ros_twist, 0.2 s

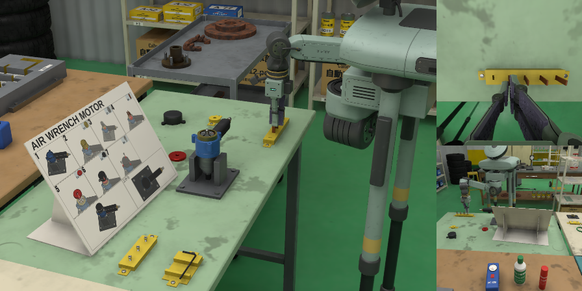R 524 -202 59, 0 0 -100, 13 -99 0, 2. Base. Camera -219 1513 905, 43 -78 -45, -88 -48 -1

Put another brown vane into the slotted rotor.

twist: {linear: {x: 0.000, y: 0.000, z: 0.015}, angular: {x: 0.00, y: 0.00, z: 0.00}}
gripper: {position: 0.000}
cmd_vel: {linear: {x: 0.000, y: 0.000}, angular: {z: 0.00}}
